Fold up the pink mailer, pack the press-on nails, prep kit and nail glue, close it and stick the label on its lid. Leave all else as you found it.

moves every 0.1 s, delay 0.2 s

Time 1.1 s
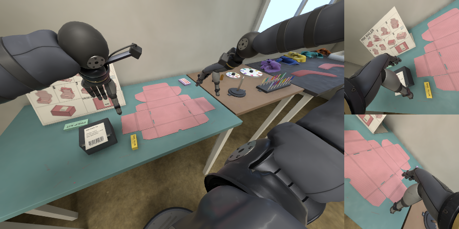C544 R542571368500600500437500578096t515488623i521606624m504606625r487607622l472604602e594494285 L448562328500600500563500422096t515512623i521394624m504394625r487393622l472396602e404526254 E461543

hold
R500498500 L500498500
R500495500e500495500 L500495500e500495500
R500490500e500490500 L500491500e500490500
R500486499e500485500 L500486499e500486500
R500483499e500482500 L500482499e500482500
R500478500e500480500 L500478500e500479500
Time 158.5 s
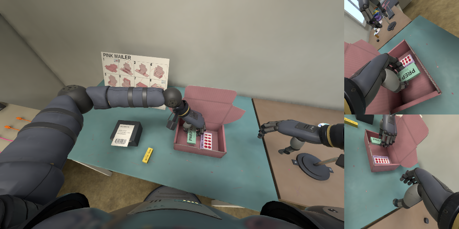C553 R594602292500600500444500583061t515508624i521585626m504585625r487585621l472587609e623506212 L525623314500600500402500519035t515481624i521431625m504431626r487432622l472433609e423567312 E502552

L500521501
L500514500
hold
L499501500
hold
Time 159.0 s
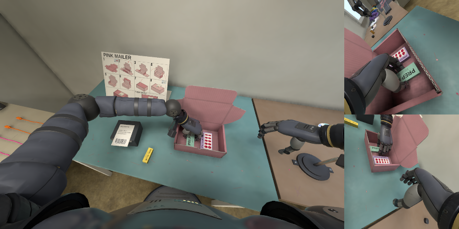C553 R594602292500600500444500583061t515508624i521585626m504585625r487585621l472587609e623506212 L525637315500600500402500519035t515481624i521431625m504431626r487432622l472433609e425574311 E502552

hold
Lt500492499i500503499m500502499r500502500
Lt500499500i500501500m500501500r500501500
Lt500501500i500499500m500499500r500499500l500498500
Lt500502500i500497500m500497500r500497500l500497500
Lt500503500i500496500m500496500r500496500l500495500
Lt500504500i500495500m500493500r500492500l500492500
Lt500501500i500496500m500495500l500491500
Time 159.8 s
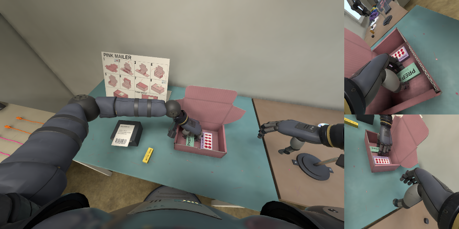C553 R594602292500600500444500583061t515508624i521585626m504585625r487585621l472587609e624506212 L525637315500600500402500519039t515483624i521428625m504428626r487429622l472431609e425574311 E502552

Lt500499500l500493500
L500491499
L500474498
L499460497t500499500
L499456496e496473505
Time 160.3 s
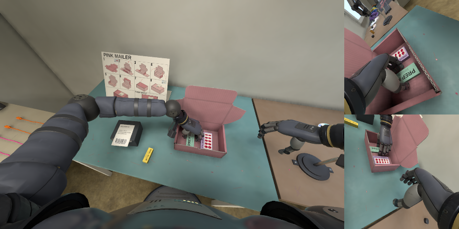C553 R594602292500600500444500583061t515508624i521585626m504585625r487585621l472587609e624506212 L525636315500600500402500519046t515484624i521424625m504423626r487422622l472421609e425574311 E502552

L495458494
L486463490
L477469487
L469476485
L472483486
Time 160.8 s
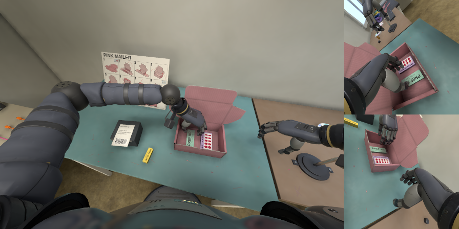C553 R594602292500600500444500583061t515508624i521585626m504585625r487585621l472587609e623506212 L522614312500600500402500519045t515483624i521423625m504423626r487422622l472421609e420562312 E502552

L486492492
hold
hold
hold
hold
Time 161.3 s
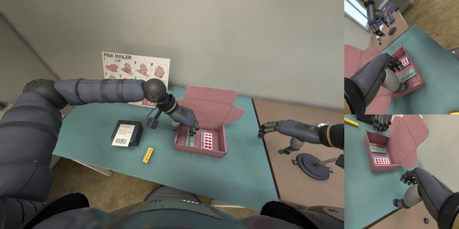C553 R594602292500600500444500583061t515508624i521585626m504585625r487585621l472587609e624506212 L512606306500600500402500519045t515483624i521423625m504423626r487422622l472421609e410558309 E502552

hold
L499501500
hold
hold
hold
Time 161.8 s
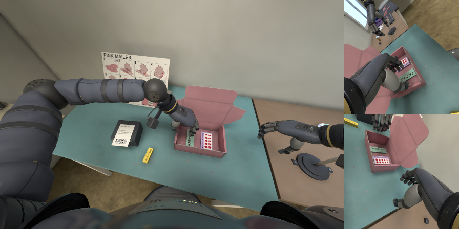C553 R594602292500600500444500583061t515508624i521585626m504585625r487585621l472587609e624506212 L512607307500600500402500519045t515483624i521423625m504423626r487422622l472421609e410558309 E502552

L480506493500502500500t500503500i500497500m500497500r500498499l500497500
L460512486500503500500e462504479
L453514484500504500500e456504473
L453515484500505500500r500499500e459505470
L454515484500505500500
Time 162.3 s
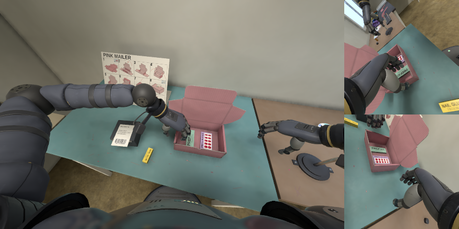C553 R594602292500600500444500583061t515508624i521585626m504585625r487585621l472587609e624506212 L501610303500600500402500522050t515486624i521421625m504420626r487421621l472418609e401559304 E502552

L455515485500504500500
L455515485500504501500
L458514485499504501500
L474508491
hold
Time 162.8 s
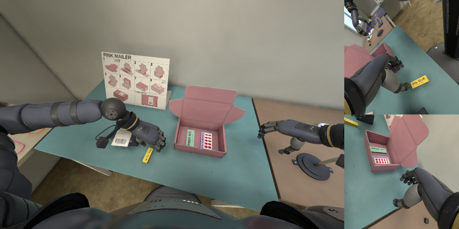C553 R594602292500600500444500583061t515508624i521585626m504585625r487585621l472587609e624506212 L476618294500600501405500530051t515486624i521421625m504420626r487420621l472418609e380561284 E502552

L501500500
L501500501
L500503500
L499516500
L500529500
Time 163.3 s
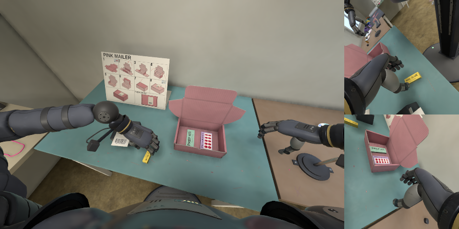C553 R594602292500600500444500583061t515508624i521585626m504585625r487585621l472587609e623506212 L471620293500600500405500531051t515486624i521421625m504420626r487420621l472418609e375561278 E502552

L501532501e504510503
L501529500
L500524500
L499519500
L500511500
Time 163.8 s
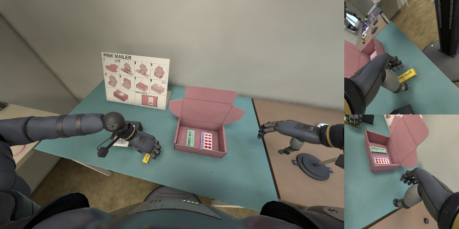C553 R594602292500600500444500583061t515508624i521585626m504585625r487585621l472587609e624506212 L472635293500600500405500531051t515486624i521421625m504420626r487420621l472418609e377567279 E502552

hold
L500500500
hold
hold
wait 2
L501499501
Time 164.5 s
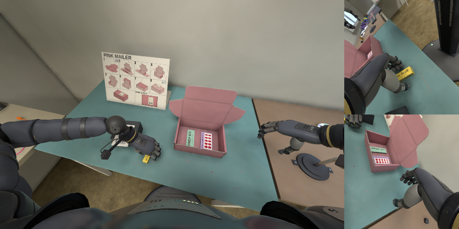C553 R594602292500600500444500583061t515508624i521585626m504585625r487585621l472587609e624506212 L472639293500600500405500531051t515486624i521421625m504420626r487420621l472418609e378569279 E502552

hold
L500500500
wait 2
Lt500495500i500505500m500506500r500505500l500506500
hold
Lt500495500i500505500m500506500r500505500l500506500
Lt500496500i500505500m500506500r500505500l500506500
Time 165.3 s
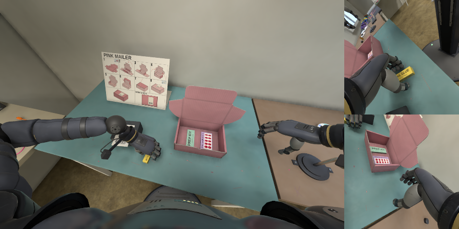C553 R594602292500600500444500583061t515508624i521585626m504585625r487585621l472587609e624506212 L472639293500600500405500531046t515484624i521423625m504423626r487422621l472421609e378569279 E502552

Lt500496500i500504500m500506500r500505500l500506500
Lt500496500i500504500m500506500r500505500l500506500
Lt500495500i500504500m500506500r500505500l501505500
Lt500495500i500504500m500506500r500505500l501505500
Lt500495500i500504500m500506500r500505500l500505500
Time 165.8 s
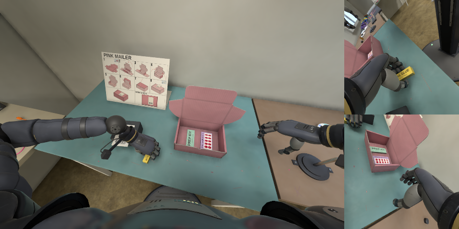C553 R594602292500600500444500583061t515508624i521585626m504585625r487585621l472587609e624506212 L472639293500600500405500531031t515478625i521430625m504432626r487430621l472430609e378569279 E502552

Lt500495500i500504500m500506500r500505500l500505500
Lt500498500i500504500m500504499r500505500l500505500
Lt500500499i500504500m500501499r500505500l500505500
Li500505500r500505500l500505500
Li500505500r500505500l500505500
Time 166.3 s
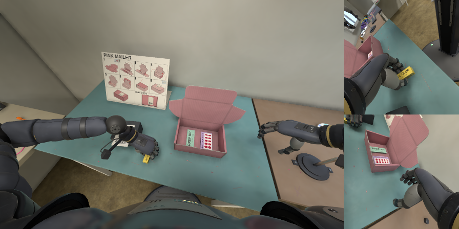C553 R594602292500600500444500583061t515508624i521585626m504585625r487585621l472587609e624506212 L472639293500600500405500531021t515474625i521436625m504438626r487438621l472438609e378569279 E502552

Lt500495500i500501500m500502500r500503500l500501500
Lt500489498i500501499m500503499r500501500
Lt501484497i499503498m500504499r500501499
Lt500485496i499506497r501502499
L500494500t500486497i500508498m501505499l500501500
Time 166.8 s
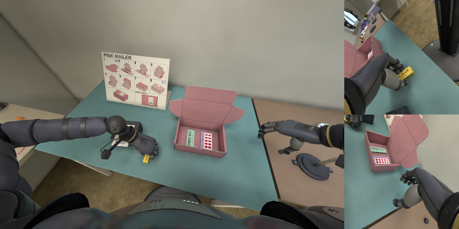C553 R594602292500600500444500583061t515508624i521585626m504585625r487585621l472587609e624506212 L472639293500600500405500531020t516474624i521438626m504439625r487441622l472442609e378569279 E502552

L500484500m501505498
L500476500i500508498
L500474499
L500480500
hold
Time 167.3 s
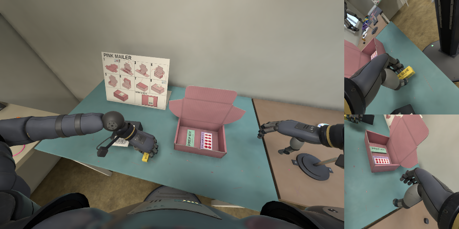C553 R594602292500600500444500583061t515508624i521585626m504585625r487585621l472587609e624506212 L472631293500600500405500531019t516473625i521438625m504440625r488441622l472443609e377567279 E502552

L500499500
hold
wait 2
L521485504500499500500e513496520
L542471507500498500500e528492539
L551469510500497500500
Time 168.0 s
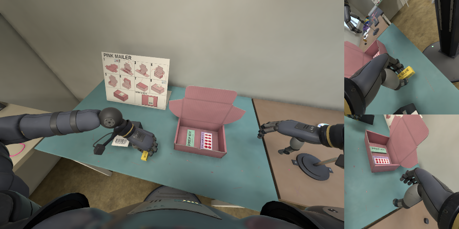C553 R594602292500600500444500583061t515508624i521585626m504585625r487585621l472587609e624506212 L472627293500600500405500531019t516473625i521438625m504440625r488442622l472443609e376565279 E502552

L552473512500496500500
L553480512500496500500
L554488513501496500500
L556494515501496499500t499486496e554497531
L558499515500497499500e554498526
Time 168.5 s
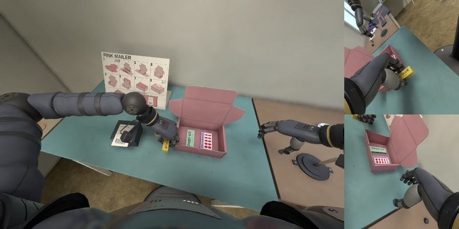C553 R594602292500600500444500583061t515508624i521585626m504585625r487585621l472587609e624506212 L498613298499600499403500525019t516473625i521438625m504440625r488442622l472443609e397561301 E502552

L558502514500498499500
L557504513500498499500
L553509513501498500500
L546516513501498500500
L529527511
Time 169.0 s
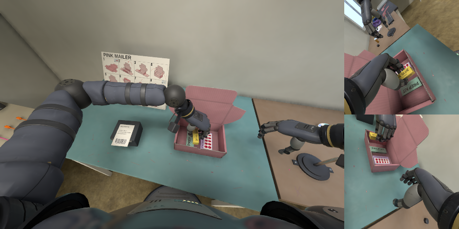C553 R594602292500600500444500583061t515508624i521585626m504585625r487585621l472587609e624506212 L533613307500600499402500520019t516473625i521438625m504440625r488442622l472443609e434562315 E502552

L512536508e512519497
L501535505e503518496
L499528503e500516496
L499522502e499512497
L500517501e500508498
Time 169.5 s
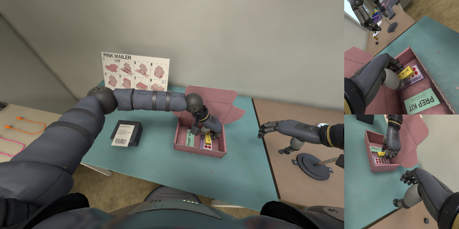C553 R594602292500600500444500583061t515508624i521585626m504585625r487585621l472587609e624506212 L544627311499600500402499518019t516473625i521438625m504440625r488442622l472443609e442570315 E502552

L499510500
hold
hold
Lt499493498i500503499m500502499r500501500
Lt500501500i500501500m500501500r500501500
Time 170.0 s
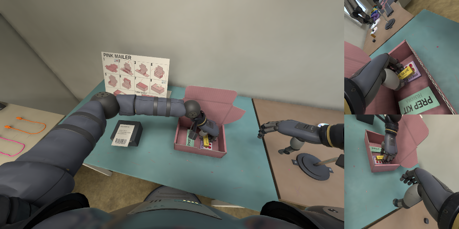C553 R594602292500600500444500583061t515508624i521585626m504585625r487585621l472587609e624506212 L544634312500600500402500519019t516473625i521438625m504440625r488442622l472443609e443574314 E502552

Lt500502500i500499500m500499500r500498500l500498500
Lt500502500i500497500m500497500r500497500l500497500
Lt500503500i500496500m500496500r500496500l500495500
L500500500t500503500i500495500m500493500r500491500l500492500
Lt499500500l500489500
hold
Lt499498500
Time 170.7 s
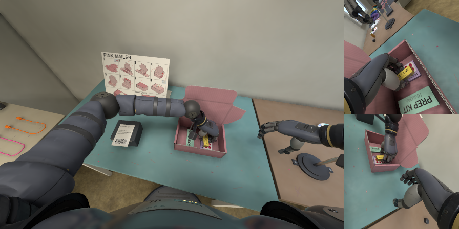C553 R594602292500600500444500583061t515508624i521585626m504585625r487585621l472587609e624506212 L544634312500600500402500518028t516477625i521434625m504435625r488436622l472437609e443574314 E502552

hold
L500488499
L499466497
L495452494
L489450490e487471505
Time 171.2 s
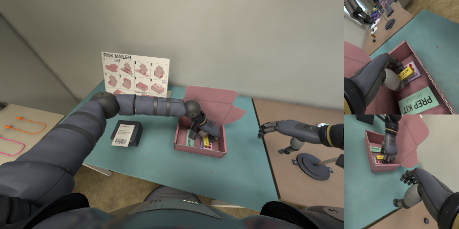C553 R594602292500600500444500583061t515508624i521585626m504585625r487585621l472587609e624506212 L544632311500600500402500518029t515476625i521432625m504431625r488431622l472429609e442573314 E502552

L479457486e479472503
L467468482
L469480484
L484491492
hold
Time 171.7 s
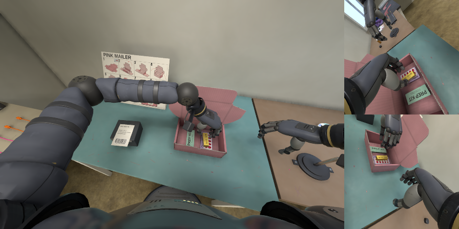C553 R594602292500600500444500583061t515508624i521585626m504585625r487585621l472587609e623506212 L535608305500600500402500518029t515476625i521432625m504431625r488431622l472429609e432559316 E502552

hold
hold
hold
R499498499 L499498499
R500493500e501493501 L500494500e500493500
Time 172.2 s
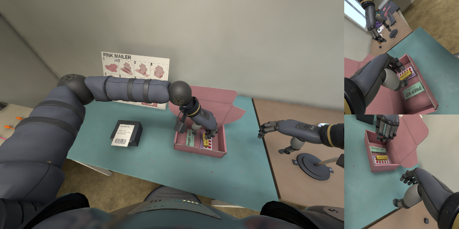C553 R594602292500600500444500583061t515508624i521585626m504585625r487585621l472587609e623506212 L531606303500600500402500518029t515476625i521432625m504431625r488431622l472429609e428558315 E502552

R500487500e501485502 L500487500e500486500
R500481500e500480502 L500481500e499481500
R499476499e499479498 L500476500e500478500
R500473500e498478497 L500473500e500475500
R500476500e499479499 L500476499e500478500
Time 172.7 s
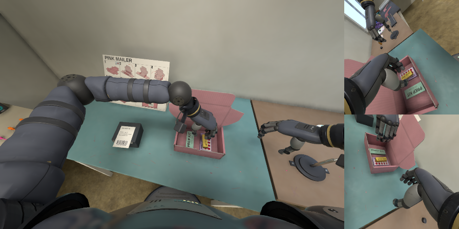C553 R594601292500600500444500583061t515508624i521585626m504585625r487585621l472587609e623504211 L531606303500600500402500519029t515476625i521432625m504431625r488431622l472429609e428556315 E502552

R500480500e500480500 L500480500e499480500
R500481500e500480501 L500481500e499480500
R500481500e500480501 L500480501e499480500
R500479500e500480500 L500479500e500480500
R500479500e500480500 L500479500e500480500
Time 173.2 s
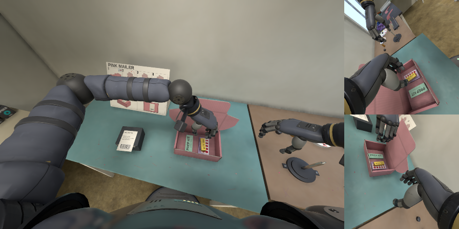C553 R594600292500600500444500583061t515508624i521585626m504585625r487585621l472587609e623505211 L531605303500600500402500518029t515476625i521432625m504431625r488431622l472429609e428557315 E502552

R500480500e501480500 L500480500e499480500
R500480500e501480500 L500480500e499479500
R500481500e501480501 L500481500e499480500
R500485500e502481505 L500486500e499482500
R499492500e502488504 L499493500
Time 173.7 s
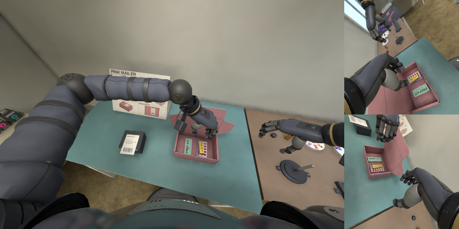C553 R594600292500600500444500583061t515508624i521585626m504585625r487585621l472587609e623504211 L531605303500600500402500518029t515476625i521432625m504431625r488431622l472429609e428556315 E502552

Re501497502
hold
R500500500
hold
L500499499
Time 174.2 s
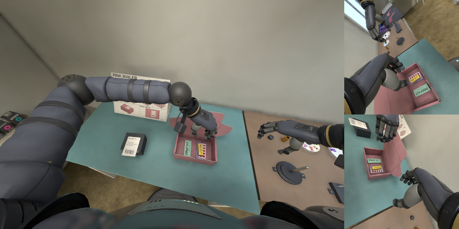C553 R594602292500600500444500583061t515508624i521585626m504585625r487585621l472587609e624506212 L531607303500600500402500519029t515476625i521432625m504431625r488431622l472429609e428558315 E502552

B498500494
R500499500 B494500479
R501499498 B488500461
L502499497 B484501448
B484501444
B486501452
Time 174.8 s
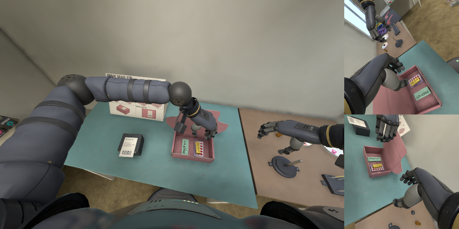C553 R595602292500600500444500583061t515508624i521585626m504585625r487585621l472587609e624506211 L531607303500600500402500519029t515476625i521432625m504431625r488431622l472429609e429558314 E502552

B490500468
B495500487
R497500505 L496501504
hold
hold
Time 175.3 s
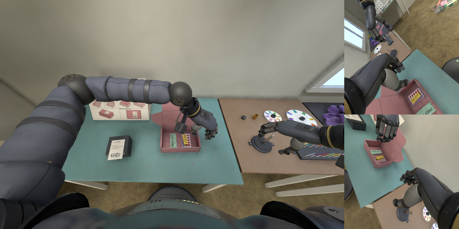C552 R594602292500600501444499583061t515508624i521585626m504585625r487585621l472587609e623506213 L531607303499600500402499519029t515476625i521432625m504431625r488431622l472429609e428558316 E502552

R501500498
hold
hold
hold
hold
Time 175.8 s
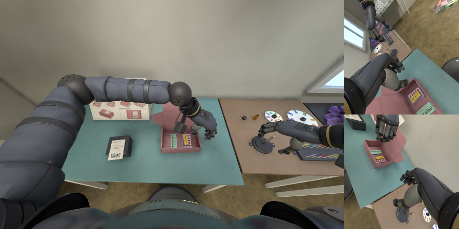C553 R594602292500600500444500583061t515508624i521585626m504585625r487585621l472587609e624506212 L531607303500600500402500519029t515476625i521432625m504431625r488431622l472429609e428558315 E502552

hold
hold
Re503506496
Re505512492
Re506515491
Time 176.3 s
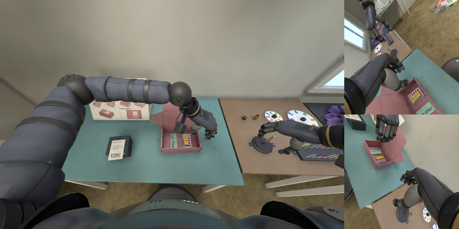C553 R594602292500600500444500583061t515508624i521585626m504585625r487585621l472587609e624506212 L531607303500600500402500519029t515476625i521432625m504431625r488431622l472429609e428558315 E502552

Re507516490
Re507518490
Re506519490
Re506520491
Re506520491
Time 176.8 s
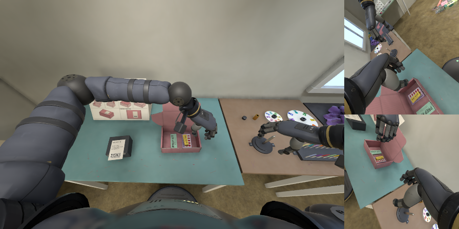C553 R595602292500600500444500583061t515508624i521585626m504585625r487585621l472587609e627514207 L531607303500600500402500519029t515476625i521432625m504431625r488431622l472429609e428558315 E502552

Re506521492
Re505522492
Re504521494
Re504522493
Re504523493
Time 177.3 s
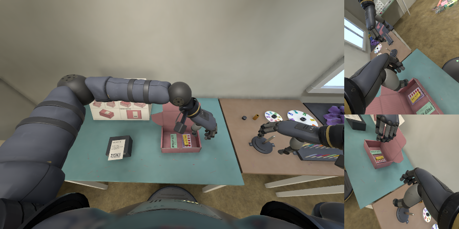C553 R595602292500600500444500583061t515508624i521585626m504585625r487585621l472587609e631528202 L531607303500600500402500518029t515476625i521432625m504431625r488431622l472429609e428558315 E502552

Re503522495
Re503521495
R498501500t500503500i500498500m500498500r500498500l500498500e502520499 L500500501t500498500r500501500l500501500
R483512503494497507500t500504500i500499500m500499500e509513518 L500500519497497498500i500501500m500501500
R464527506487494514500t500502500m500498500l500499500e516513543 L499498543492494496500
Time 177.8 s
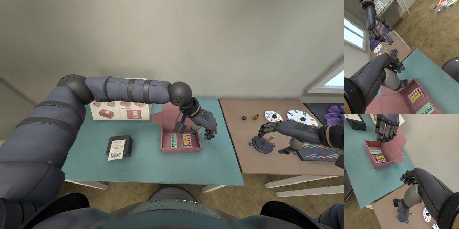C553 R594602292500600500444500583061t515508624i521585626m504585625r487585621l472587609e632538199 L531607303500600500402500518029t515476625i521432625m504431625r488431622l472429609e428558315 E502552

R455535515483494513500t500503500i500499500l500499500 L495490556491494495500
R453536524483496507500t499500500 L490481556493495496500
R454529531486498500500t499500500 L486475553494496497500
R456521535490501494500t500499500 L483474551495496497500
R476509539492503485500e487524574 L479480551496496497500e502495501
